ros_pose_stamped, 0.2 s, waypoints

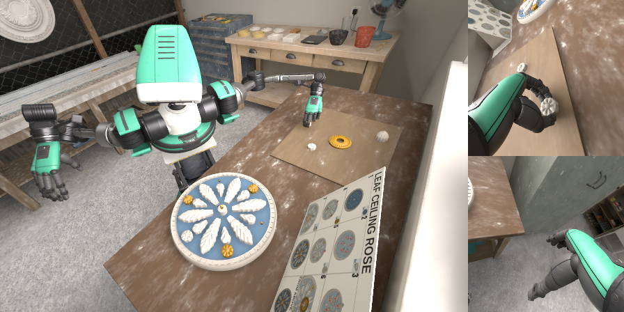R 284 -414 1021, -2 2 -100, 93 -36 -2, 96, tips 15 -12 123, 21 106 124, 4 107 126, -12 107 121, -28 104 102. L 251 594 826, -1 0 -100, -63 77 1, 29, tips 15 -24 124, 24 -67 126, 7 -68 125, -10 -40 59, -21 -40 53. Base. Camera 930 -107 1486, -68 27 -68, 45 89 -10
right_pose: {position: {x: 0.2844, y: -0.4140, z: 1.0207}, orientation: {x: -0.824, y: -0.567, z: 0.002, w: 0.011}}
right_gripper: {position: 0.0960}
right_thumb: {thumb_x: 0.0151, thumb_y: -0.0122, thumb_z: 0.1230}
right_index: {index_x: 0.0211, index_y: 0.1059, index_z: 0.1241}
right_middle: {middle_x: 0.0039, middle_y: 0.1067, middle_z: 0.1255}
right_ring: {ring_x: -0.0122, ring_y: 0.1069, ring_z: 0.1213}
right_little: {little_x: -0.0283, little_y: 0.1043, little_z: 0.1023}
left_pose: {position: {x: 0.2506, y: 0.5943, z: 0.8259}, orientation: {x: 0.336, y: -0.942, z: -0.004, w: 0.004}}
left_gripper: {position: 0.0289}
left_thumb: {thumb_x: 0.0145, thumb_y: -0.0236, thumb_z: 0.1242}
left_index: {index_x: 0.0240, index_y: -0.0670, index_z: 0.1255}
left_middle: {middle_x: 0.0066, middle_y: -0.0681, middle_z: 0.1252}
left_ring: {ring_x: -0.0097, ring_y: -0.0402, ring_z: 0.0589}
left_little: {little_x: -0.0211, little_y: -0.0400, little_z: 0.0532}
base: {forward: 0.0000, left: 0.0000, turn_left: 0.000}

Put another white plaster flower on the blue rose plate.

right_pose: {position: {x: 0.2846, y: -0.4142, z: 1.0208}, orientation: {x: -0.823, y: -0.568, z: 0.004, w: 0.013}}
right_thumb: {thumb_x: 0.0149, thumb_y: -0.0120, thumb_z: 0.1231}
right_index: {index_x: 0.0211, index_y: 0.1056, index_z: 0.1243}
right_middle: {middle_x: 0.0039, middle_y: 0.1065, middle_z: 0.1255}
right_ring: {ring_x: -0.0121, ring_y: 0.1076, ring_z: 0.1213}
right_little: {little_x: -0.0283, little_y: 0.1037, little_z: 0.1027}
left_pose: {position: {x: 0.2588, y: 0.5843, z: 0.8665}, orientation: {x: 0.336, y: -0.942, z: -0.004, w: 0.004}}
left_gripper: {position: 0.0145}
left_thumb: {thumb_x: 0.0165, thumb_y: -0.0441, thumb_z: 0.1183}
left_index: {index_x: 0.0222, index_y: -0.0561, index_z: 0.1225}
left_middle: {middle_x: 0.0063, middle_y: -0.0582, middle_z: 0.1214}
left_ring: {ring_x: -0.0097, ring_y: -0.0412, ring_z: 0.0571}
left_little: {little_x: -0.0210, little_y: -0.0405, little_z: 0.0520}
base: {forward: 0.0003, left: -0.0004, turn_left: 0.000}
